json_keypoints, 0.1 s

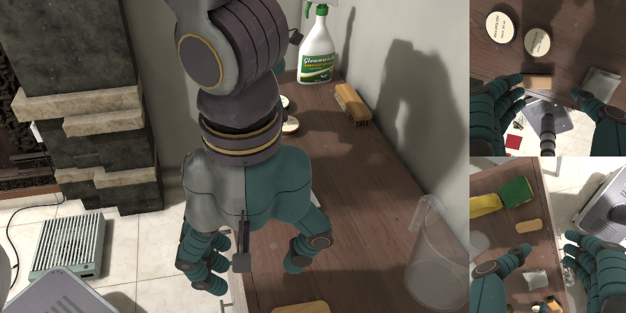R 362 -537 135, 5 -4 -100, -54 84 -6, 79, tips 0 -55 232, 37 53 234, 0 52 235, -37 53 234. L 684 -313 95, 0 0 -100, -42 -91 0, 115, tips 0 72 232, 37 -71 235, 0 -71 235, -37 -71 235. Camera 97 -714 631, 58 46 -67, 59 -81 -4
{"right": {"points": [356.1, -532.1, 254.8, 388.7, -578.5, 138.0, 335.1, -495.2, 132.1], "thumb": [0.0, -55.2, 231.8], "index": [36.8, 52.5, 234.3], "middle": [0.0, 52.4, 234.7], "ring": [-36.8, 52.5, 234.3]}, "left": {"points": [683.5, -312.8, 214.6, 655.6, -374.0, 94.4, 712.2, -251.2, 94.8], "thumb": [0.0, 72.4, 232.3], "index": [36.8, -70.8, 234.7], "middle": [0.0, -71.0, 235.0], "ring": [-36.8, -70.8, 234.9]}}

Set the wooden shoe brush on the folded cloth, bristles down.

{"right": {"points": [355.9, -532.0, 254.8, 388.6, -578.5, 138.0, 334.9, -494.9, 132.1], "thumb": [0.0, -55.6, 231.4], "index": [36.9, 52.6, 234.3], "middle": [0.0, 53.1, 234.3], "ring": [-36.9, 53.0, 234.1]}, "left": {"points": [695.7, -289.1, 212.5, 663.5, -357.5, 92.1, 728.6, -219.5, 93.0], "thumb": [0.0, 81.6, 232.2], "index": [36.9, -78.4, 234.7], "middle": [0.0, -79.3, 234.9], "ring": [-36.9, -78.6, 234.9]}}
